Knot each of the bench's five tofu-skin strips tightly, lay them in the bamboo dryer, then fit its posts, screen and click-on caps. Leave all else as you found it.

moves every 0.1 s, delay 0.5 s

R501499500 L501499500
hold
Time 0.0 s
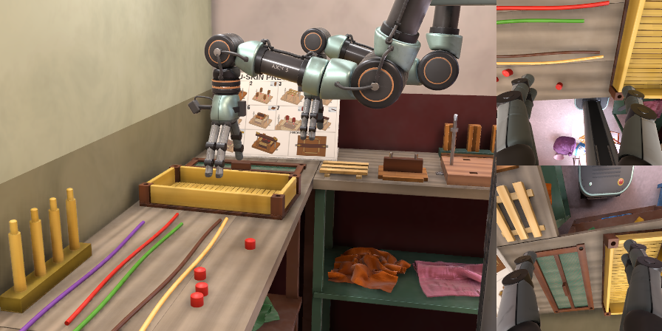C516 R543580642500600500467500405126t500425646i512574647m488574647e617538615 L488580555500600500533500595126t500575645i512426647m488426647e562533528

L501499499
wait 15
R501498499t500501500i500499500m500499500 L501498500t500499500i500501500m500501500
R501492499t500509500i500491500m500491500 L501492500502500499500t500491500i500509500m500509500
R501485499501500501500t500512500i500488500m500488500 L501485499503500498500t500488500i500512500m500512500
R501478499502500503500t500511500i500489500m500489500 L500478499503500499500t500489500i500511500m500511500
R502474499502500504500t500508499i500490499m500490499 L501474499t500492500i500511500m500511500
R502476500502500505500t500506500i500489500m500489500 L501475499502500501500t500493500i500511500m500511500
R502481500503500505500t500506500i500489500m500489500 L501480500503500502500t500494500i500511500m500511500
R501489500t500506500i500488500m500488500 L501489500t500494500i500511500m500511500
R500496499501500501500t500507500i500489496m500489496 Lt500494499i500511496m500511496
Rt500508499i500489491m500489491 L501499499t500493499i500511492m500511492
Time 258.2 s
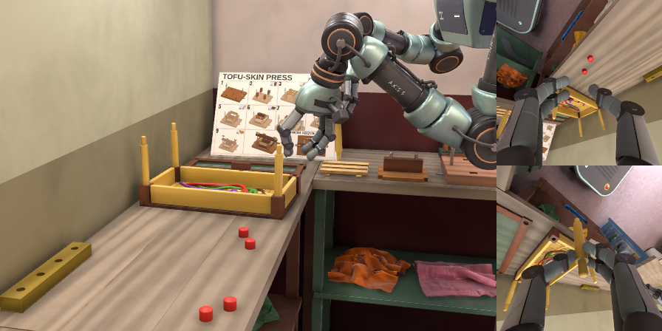C516 R555567621478592469554485417008t500488644i512513646m488513646e636532674 L524567525472592528412488454028t500523645i512478647m488478646e606557507

R485504502503494504500
R493502501
hold
R501499500500500501500
hold
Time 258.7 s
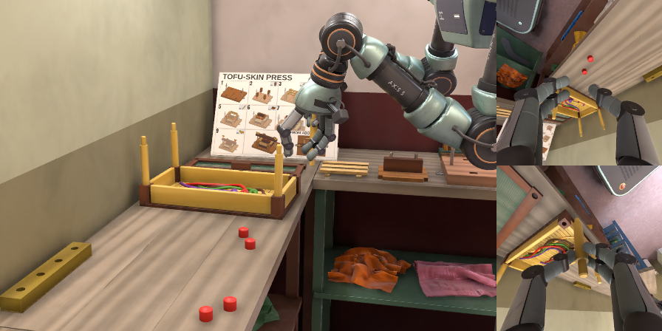C516 R539572622474592469569496428008t500488644i512513646m488513646e627547656 L524567525472592528412488454028t500523645i512478647m488478646e606557508

hold
hold
hold
hold
R501499498
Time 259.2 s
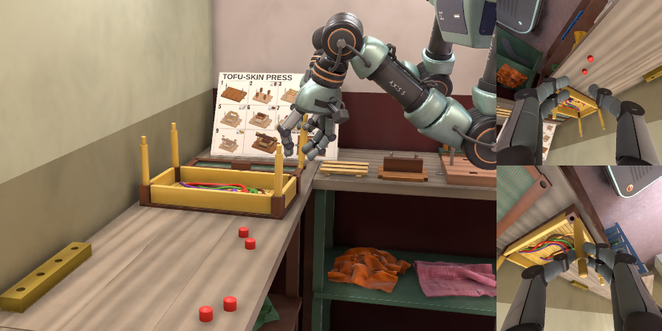C516 R535573623472591470573500432008t500488644i512513646m488513646e624549652 L524566525472592528412488454028t500523645i512478647m488478646e607557507

Rt500519491m500479489
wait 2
R495501501500500498500
R489503502500500496500
R487504501501500496500
R489504501501500496500
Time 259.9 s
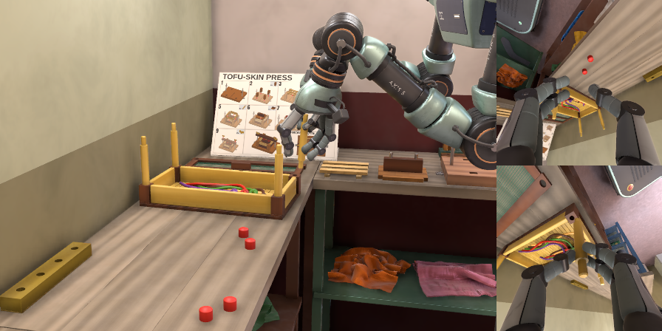C516 R535573623472591470573500432008t500488644i512513646m488513646e624550652 L524566525472592528412488454028t500523645i512478647m488478646e606557507

R495503500
R500503500
R502504500
R502505500
R501505499
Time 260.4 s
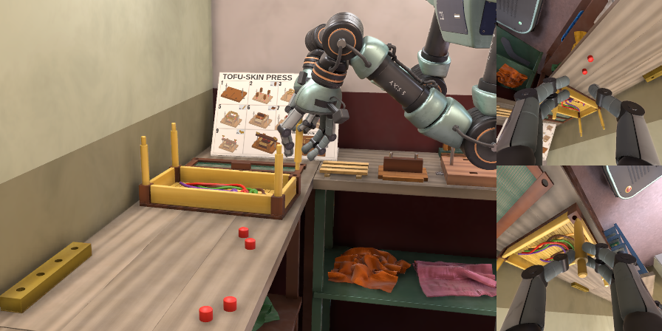C516 R531575623476592470573497432008t500487644i512512646m488512646e618551648 L524566525472592528412487454028t500523645i512478647m488478646e606557507

R500505499
R500505499
R501507500
hold
R501507500500500499500
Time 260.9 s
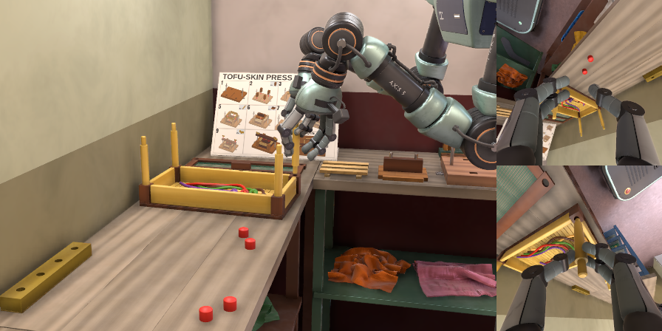C516 R530577624478593471573496432008t500487644i512512646m488512646e616552645 L524566525472592528412487454028t500523645i512478647m488478646e607557507

R501507500
hold
R501505500i500482492m500481491
R501499500
R502493500
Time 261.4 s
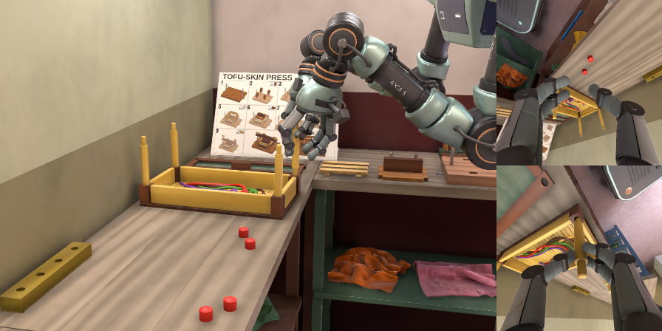C516 R530579623477593471573496432008t500487644i512512646m488512645e617552645 L525566525472592528412487454028t500523645i512478647m488478646e607557507

R506487499500500502500
R511484498500500503500
R515488497500500504500
R514493498500500505500
R509497498
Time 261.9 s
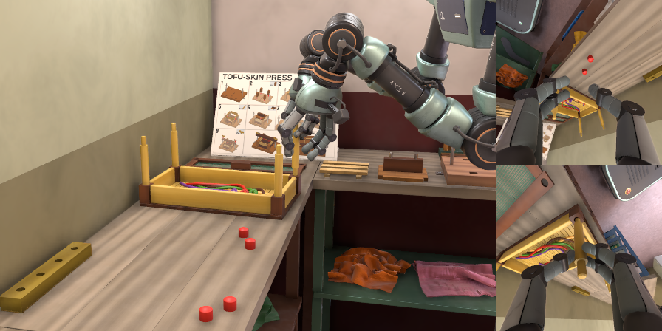C516 R530579623478593471573496432008t500487645i512512646m488512645e616553645 L524567525472592528412488454028t500523645i512478647m488478646e606557507

hold
hold
hold
hold
hold
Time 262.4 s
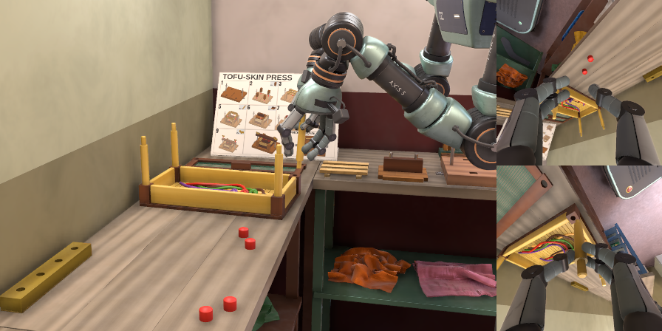C516 R534573623473592471573500432008t500487645i512512646m488512645e623550651 L524566525472592528412487454028t500523645i512478647m488478646e607557507

R495501501501500498500
R489504502502500496500
R487504501503500495500
R489503500503500495500t500521490
R494503500
